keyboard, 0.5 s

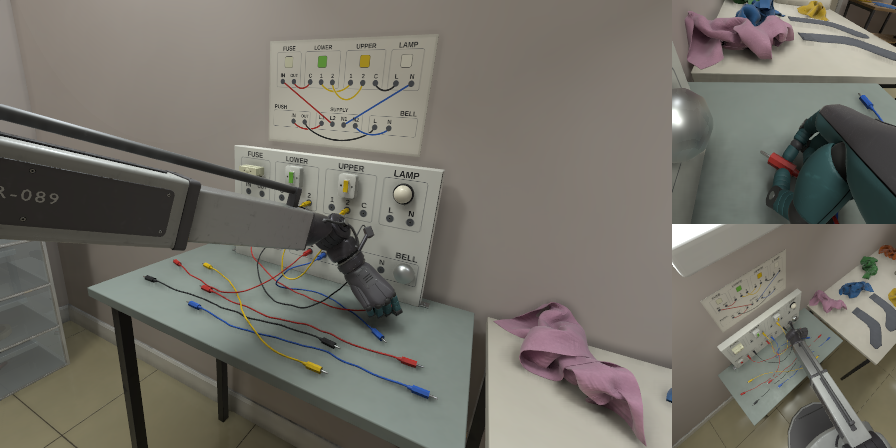R 150 396 634, 34 88 33, 57 8 -81, 0, tips 18 36 104, 19 59 104, 7 32 71, -8 28 66, -17 31 57. Base. Camera 1191, 2 29 96, 100 -8 0

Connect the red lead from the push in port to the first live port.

> a76 r24 s65 k4 q7 l4 middle 0 1 2
